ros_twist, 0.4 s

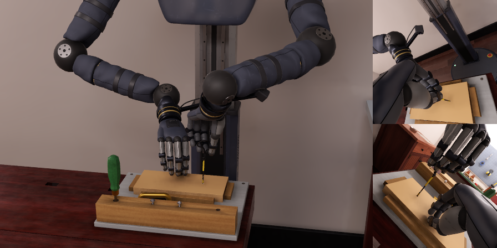R 431 -1 37, 36 14 -92, 87 32 39, 0, tips 15 40 123, 21 55 125, 4 55 125, -12 56 122, -27 58 110. L 460 77 116, -5 -5 -100, 92 39 -7, 0, tips 15 -40 125, 21 -54 126, 4 -54 126, -12 -52 122, -28 -55 109. Base. Camera 1688 273 652, -91 -19 -36, -20 98 -1

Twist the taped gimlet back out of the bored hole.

right_twist: {linear: {x: 0.000, y: 0.000, z: 0.000}, angular: {x: 0.00, y: 0.00, z: 0.00}}
right_gripper: {position: 0.017}
right_thumb: {thumb_x: 0.000, thumb_y: 0.000, thumb_z: 0.000}
right_index: {index_x: 0.000, index_y: 0.000, index_z: 0.000}
right_middle: {middle_x: 0.000, middle_y: 0.000, middle_z: 0.000}
right_ring: {ring_x: 0.000, ring_y: 0.000, ring_z: 0.000}
right_little: {little_x: 0.000, little_y: 0.000, little_z: 0.000}
left_twist: {linear: {x: -0.024, y: -0.025, z: -0.005}, angular: {x: 0.11, y: 0.06, z: 1.82}}
left_gripper: {position: 0.000}
left_thumb: {thumb_x: 0.015, thumb_y: -0.098, thumb_z: -0.064}
left_index: {index_x: -0.004, index_y: 0.050, index_z: -0.030}
left_middle: {middle_x: 0.002, middle_y: 0.025, middle_z: -0.018}
left_ring: {ring_x: 0.000, ring_y: 0.004, ring_z: 0.000}
left_little: {little_x: 0.000, little_y: 0.003, little_z: 0.000}
cmd_vel: {linear: {x: 0.000, y: 0.000}, angular: {z: 0.000}}
